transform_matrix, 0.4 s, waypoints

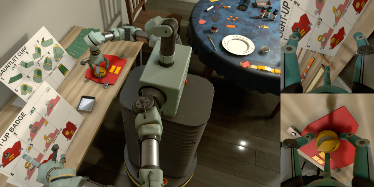R 463 -138 841, 0 0 -100, 41 -91 0, 78, tips 0 -47 147, 41 23 147, -40 24 146. L 370 535 986, 71 -23 -66, -49 -84 -24, 142, tips 0 82 147, 71 -41 147, -71 -41 147. Base. Camera -113 730 1876, 21 -59 -78, -95 -32 -1
right matrix: 0.912 0.410 0.001 0.463 0.410 -0.912 -0.002 -0.138 0.000 0.002 -1.000 0.841; gripper: 0.078; thumb: 0.000 -0.047 0.147; index: 0.041 0.023 0.147; middle: -0.040 0.024 0.146
left matrix: 0.503 -0.486 0.715 0.370 -0.493 -0.840 -0.225 0.535 0.710 -0.239 -0.662 0.986; gripper: 0.142; thumb: 0.000 0.082 0.147; index: 0.071 -0.041 0.147; middle: -0.071 -0.041 0.147
base: 0.000 0.000 0.000

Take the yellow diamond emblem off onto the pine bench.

right matrix: 0.978 0.208 0.000 0.463 0.208 -0.978 -0.004 -0.136 -0.001 0.004 -1.000 0.859; gripper: 0.057; thumb: 0.000 -0.036 0.138; index: 0.031 0.018 0.137; middle: -0.031 0.017 0.136
left matrix: 0.502 -0.486 0.716 0.370 -0.493 -0.840 -0.225 0.535 0.711 -0.240 -0.661 0.986
